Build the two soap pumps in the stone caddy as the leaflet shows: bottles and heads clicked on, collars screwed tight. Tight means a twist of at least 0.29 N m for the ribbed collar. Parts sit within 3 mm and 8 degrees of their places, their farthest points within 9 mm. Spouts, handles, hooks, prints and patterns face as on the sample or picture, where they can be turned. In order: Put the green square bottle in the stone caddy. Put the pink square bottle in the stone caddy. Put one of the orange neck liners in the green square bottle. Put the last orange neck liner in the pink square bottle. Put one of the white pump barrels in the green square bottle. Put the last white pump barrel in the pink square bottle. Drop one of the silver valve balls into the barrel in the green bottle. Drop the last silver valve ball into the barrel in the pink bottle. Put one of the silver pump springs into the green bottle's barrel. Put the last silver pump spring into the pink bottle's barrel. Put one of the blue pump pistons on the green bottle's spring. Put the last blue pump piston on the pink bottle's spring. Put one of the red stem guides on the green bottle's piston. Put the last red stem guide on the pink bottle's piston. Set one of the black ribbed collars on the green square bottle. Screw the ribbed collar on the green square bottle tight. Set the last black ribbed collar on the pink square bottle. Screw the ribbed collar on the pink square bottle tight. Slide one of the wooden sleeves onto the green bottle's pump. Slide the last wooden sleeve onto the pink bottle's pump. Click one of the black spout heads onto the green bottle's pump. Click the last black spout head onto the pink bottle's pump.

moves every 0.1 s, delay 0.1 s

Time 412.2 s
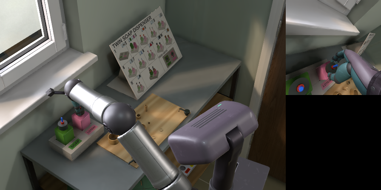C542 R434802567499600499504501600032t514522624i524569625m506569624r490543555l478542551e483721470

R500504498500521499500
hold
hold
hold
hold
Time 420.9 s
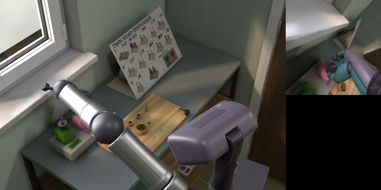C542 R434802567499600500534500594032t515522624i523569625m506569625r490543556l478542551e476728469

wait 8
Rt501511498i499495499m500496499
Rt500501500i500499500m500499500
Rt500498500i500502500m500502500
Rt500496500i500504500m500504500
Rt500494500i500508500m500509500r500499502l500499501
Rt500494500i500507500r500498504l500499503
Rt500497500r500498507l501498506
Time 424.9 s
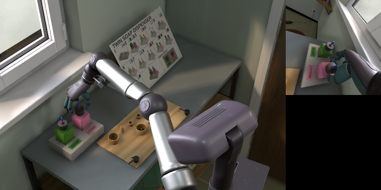C542 R433802567500600500410500457048t515515624i523578625m506579625r490540566l479539560e511749513

Rt500505500i500495500m500495500
R501499498t500504500i500495500m500495500
Rt500504500i500495500m500495500
Rt500499500i500495500m500495500
Rt500501500i500499500m501500500
Rt501508498i500497499m500497499l500500499
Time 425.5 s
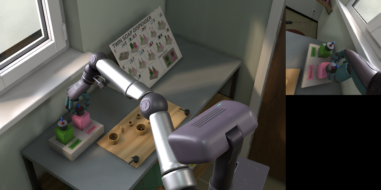C542 R434802566500600500410500457035t515520625i524570626m506570626r490540566l479539560e511748513

R501499499t501516497i499495499m500495498r500500497l500500497
Rt502520495i499492498m500491497l501500497
Rr500500497
Rt502519496i499490498m500490497r500500497l501501497
R500499498500503500500
R501500498501507500500r500500497
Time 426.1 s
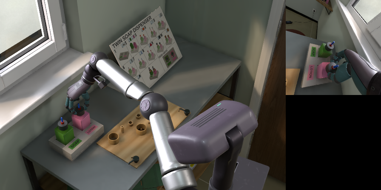C542 R434802566500600500410500457032t515522624i524569625m507570625r490540562l479539556e511748513

R501501499501515500500t502519495r500500497l500500498
R502503499500525500500
R502504499500535500500i499492498r500501497l500500498
R502504500500541500500
R502504500500544500500
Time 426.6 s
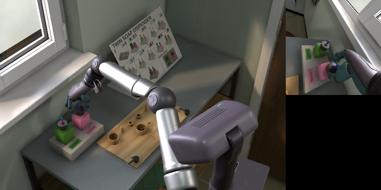C542 R434802566500600500401500487032t515522624i524569625m507570625r491541558l479540553e518739510

R501503500500545500500r499501499l500501499
R501503499500543500500
R501503499500540500500
R501503499500537500500t503519496r500501499l500501499
R501503499500534499500
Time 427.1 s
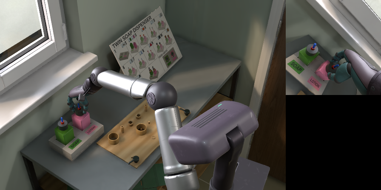C542 R433803567500600499412500547032t515522624i524569625m507570625r490542557l478541552e517722497

R501503499500532499500
R501503499501531499500
R501503499501530499500
R501503499500530499500
R501503499500530500500
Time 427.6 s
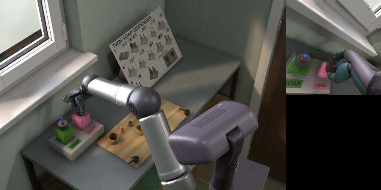C542 R433803567500600500442500582032t515522624i524569625m507569625r490542556l478542551e504716484

R501503499500531500500
R501503498500533499500
R501503498500536499500
R500503498500539499500e460521480
R500504498500541499500
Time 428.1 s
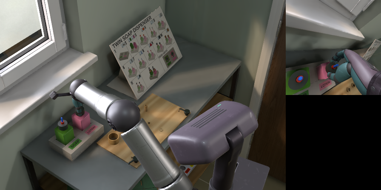C542 R433803567499600499486500599032t516523624i524569625m507570625r490542556l478542551e488718472

R501504499500538499500
R501504499500531499500
R501504498500521499500
hold
hold
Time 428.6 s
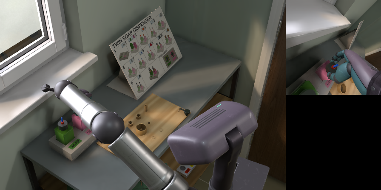C542 R433803567499600500531500595032t516523624i524569625m507570625r490542556l478542551e476727468

hold
hold
R501499500500500500500
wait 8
Rt501510498i499495499m500496499
Rt500499500i500499500m500499500
Rt500498500i500502500m500502500
Rt500496500i500504500m500504500
Rt500493500i500509500m500509500r500499502l500499501
